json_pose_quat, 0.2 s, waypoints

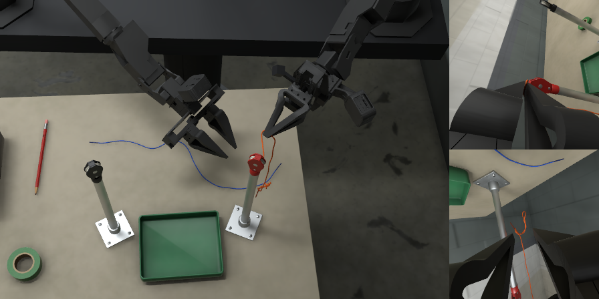R 506 77 131, 60 74 -31, -78 62 -5, 26. L 573 136 326, 77 -62 -14, -15 4 -99, 2. Camera 1031 22 1178, -45 4 -89, 1 100 4
{"right": {"position": [0.506, 0.077, 0.131], "rotation": [0.539, -0.366, 0.720, 0.238], "gripper": 0.026}, "left": {"position": [0.573, 0.136, 0.326], "rotation": [0.264, -0.351, 0.670, -0.599], "gripper": 0.002}}

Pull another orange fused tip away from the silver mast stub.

{"right": {"rotation": [0.538, -0.367, 0.721, 0.238]}, "left": {"gripper": 0.001}}
